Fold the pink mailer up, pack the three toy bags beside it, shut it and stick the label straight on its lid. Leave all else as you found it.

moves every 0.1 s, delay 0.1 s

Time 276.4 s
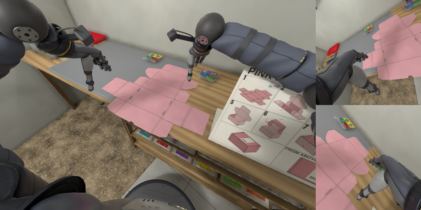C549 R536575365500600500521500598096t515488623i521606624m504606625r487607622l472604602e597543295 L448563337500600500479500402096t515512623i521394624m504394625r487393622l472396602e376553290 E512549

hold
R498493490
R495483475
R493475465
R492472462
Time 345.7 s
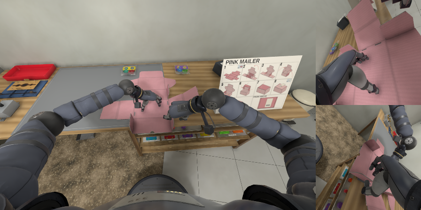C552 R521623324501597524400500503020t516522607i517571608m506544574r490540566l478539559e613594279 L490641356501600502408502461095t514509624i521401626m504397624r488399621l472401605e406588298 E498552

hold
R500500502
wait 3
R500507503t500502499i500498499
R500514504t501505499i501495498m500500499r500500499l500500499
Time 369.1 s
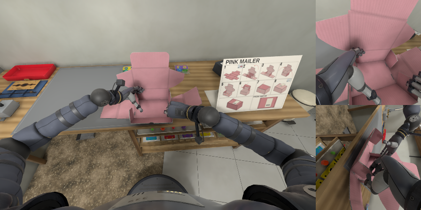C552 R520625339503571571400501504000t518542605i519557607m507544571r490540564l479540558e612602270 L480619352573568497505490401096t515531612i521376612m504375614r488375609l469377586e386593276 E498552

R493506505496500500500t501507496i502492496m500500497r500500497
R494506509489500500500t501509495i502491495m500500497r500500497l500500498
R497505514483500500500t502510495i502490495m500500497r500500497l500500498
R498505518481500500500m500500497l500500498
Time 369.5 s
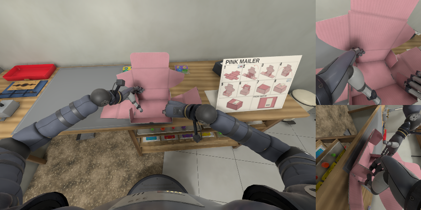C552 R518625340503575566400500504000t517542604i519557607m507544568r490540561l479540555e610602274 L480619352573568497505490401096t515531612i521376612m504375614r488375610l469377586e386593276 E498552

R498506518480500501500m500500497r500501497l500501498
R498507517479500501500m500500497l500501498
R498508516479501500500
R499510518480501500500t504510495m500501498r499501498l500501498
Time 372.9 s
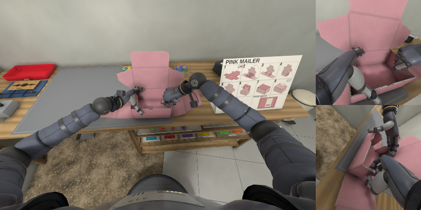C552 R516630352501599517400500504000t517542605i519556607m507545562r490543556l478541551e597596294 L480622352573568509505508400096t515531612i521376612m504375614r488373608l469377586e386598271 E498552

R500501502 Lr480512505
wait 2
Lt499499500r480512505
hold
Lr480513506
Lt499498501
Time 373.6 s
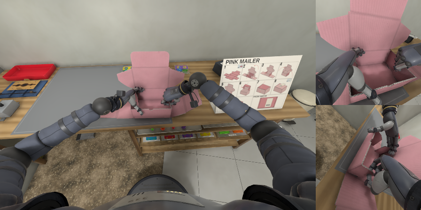C552 R517630352501599517400500503000t517542605i519556607m507545562r490543556l478541551e597596294 L480622352573568509505508400096t515532611i521376612m504375614r488374608l469377586e386598271 E498552

hold
Rt505510495i501491494 Lr481513506
Rt502505498i500496498 Lt499498502
Rt499500500i501500500 Lt499498501r481513506
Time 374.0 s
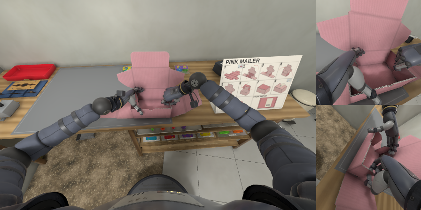C552 R517630352501599517400500504000t518542605i519556607m507545562r490543556l478541551e597596294 L480622352573568509505508400096t515531611i521376612m504375614r488374609l469378586e386598270 E498552

Rt499498500i500502500 Lt499499501
Rt500497500i500503500
Rt500496500i499504500 Lt499500500r481513505
Rt500491501i499508500m500499503r500498502l500499501
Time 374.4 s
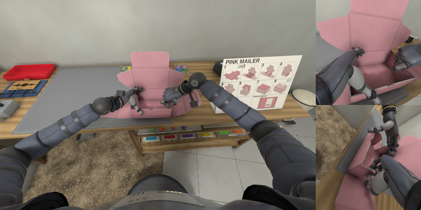C552 R516630352501599517400500504000t517539605i519559608m507545562r490543556l478541551e597596294 L480622352573568509505508400096t515531611i521376612m504375614r488375609l470378587e386598270 E498552

Rt500489500i499508500m500499506r500499504l500499503 Lt499500500l512499495
Rt500490501r500497505l501497504
Ri499503500m500500506r500499506l501499506
Rt500497501m500500506l500500504
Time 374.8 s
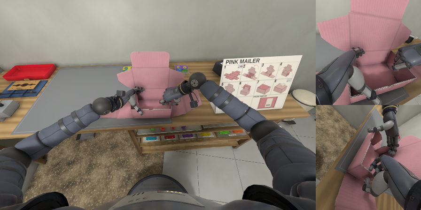C552 R516630352501599517400501504012t517528606i517567608m507544568r490540561l479539555e597596294 L480622352573568509505508400096t515532611i521376612m504375614r488376610l469378587e386598270 E498552

R500495502m500500506r500500504l500500503 Ll512498495
R500484502l500500502
R500475502r500500502
R500472502r500500502l501500501 Ll512498495
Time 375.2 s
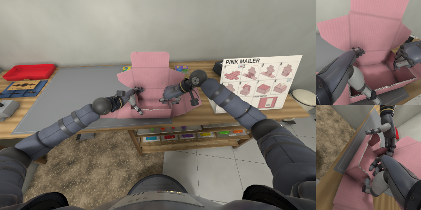C552 R516624352501598517400500504014t517526606i517567608m507544574r490540565l478539559e597594295 L480622352573568509505508400096t515532611i521376612m504375614r488375609l469378587e386598270 E498552

R505470501499505503500
R514468499499511508500
R525465494499515511500 Lr480511505l512498495
R534464491499516512500
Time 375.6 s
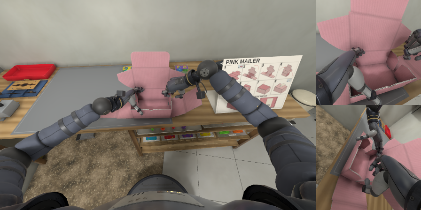C552 R522609351494598517402491517014t517526606i517567608m507544574r490540566l479539559e604591292 L480622352573568509505508400096t515532611i521376612m504375614r488375609l469377586e386598270 E498552

R529473493500512509500
R514489498500506504500
hold
R499502503499500500500 L502513500r481513506
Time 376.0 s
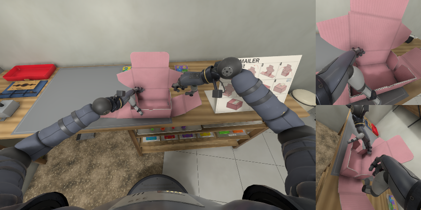C552 R529602348488598518406483528014t517526606i517567608m507544574r490540566l479539559e611589286 L480622352573568509505507400096t515532611i521376612m504375614r488374609l469377586e386598271 E498552

hold
hold
Lt500499500r481514506
R500502503 Ll512499496
R500503504
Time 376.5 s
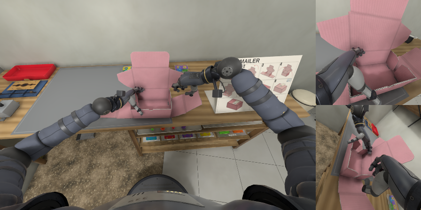C552 R529602348488598518406483528014t517526606i517567608m507544574r490540566l479539559e612589286 L480622352573568509505508400096t515533610i521376612m504375614r488374609l469377586e386598270 E498552

Lr481514506
Lt500499501i500499500m500501501r489511506l509503502
Lt500496503i500501501m500503501r497508505l504506506
Lt500495504i500502501r499506505l503506506
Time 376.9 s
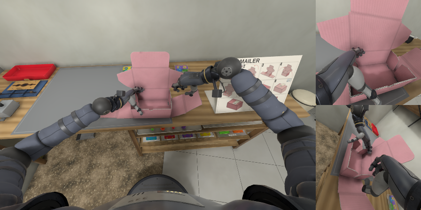C552 R529602348488598518406483528014t517526606i517567608m507544574r490540566l479539559e611589286 L480622352573568509505508400096t515532611i521376612m504376614r490376610l470379588e386598270 E498552

Lt500494504m500503501r497506504l502506506
Rt500497503i499506503m499500502 Li500502501r495505504
Rt501482513i499523508m498508519r499500508l500499504
Rt500462514i501544506m497538539r497517536l499503523
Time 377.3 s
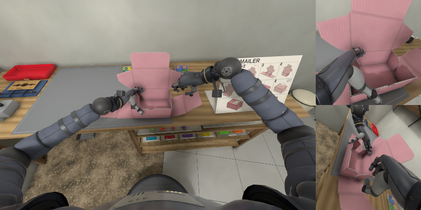C552 R529602348488598518406483528022t517522611i516575612m505544579r490540568l479539560e612589286 L480622352573568509505507400096t517528614i521379613m505378615r493376611l470381590e386598270 E498552

Rt498446500i500549498m499569535r494556548l495531544 Lt498497502i500501501m499501501r494506504
Rt497455489i502536492m503577515r498580532l490572532 Ll501505504
Rt496473486i503519493m499550499r498575504l488580504 Lt499497502i500501501m498502501
Rt499491492i503509496m499520495r502543489l492557481 Lt499496501i500502501m498502501r494507505l501505505
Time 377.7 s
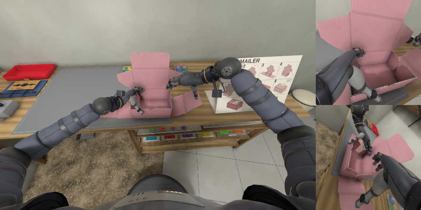C552 R529602348488598518406483528096t515469612i518625610m505615614r486602616l472585606e612589286 L480622352573568509505507400096t516527615i521379614m506379616r493377612l471382591e386598270 E498552

Rt500497496i502503498m498510496r501517491l500523482 Lt499496501m498502501
Ri501501499l502508492 Lt499496502m499502502r494507505l502505505
Lt498497502i500502502m498503502r494508505l502506505
R512501499499501501500t500505506i500492507m500492507r500493507l502496505
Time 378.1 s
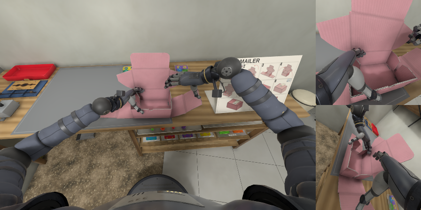C552 R529602348488598518406483528096t515464606i521630607m504630609r487630604l469625584e612589286 L480622352573568509505508400096t517525616i521381615m506380617r494377613l470382592e386598270 E498552

R536501493498502503500t500512510i500488510m500488510r500489510l503491510 Lt498498501i500501501r494508505
R553501489498504505500i500488510m500487510r500489509l502491510 Lt499499500r494508504l502506505
R556500489498504506500t500509506i500487509m500487509r500487509l501489510 L503512498494502498500t499500499i500499499
R551500491497504506500t500506503i500487508m500487507r500488508l500488509 Lt499501499m498499500
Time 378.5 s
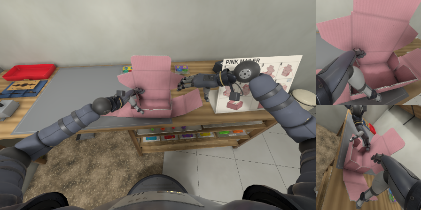C552 R544602344483597517408479532096t515475615i521618617m504618619r487620614l471616593e620586276 L480622352573568508505507400096t516524616i521382616m506383618r494380614l469383593e386598270 E498552

R545501495497504506500t500504502i500487507m500487505r500488507l501489508
R539501497497504506500t500504502i500487505m500487503r500487504l501491506 Li500499500
R534502499497504506500t500504503i500488502m500489501r500487501l501491505 Lt499501500
R529505501498503506500t500507504i500491501m500487500r500488500l500492504
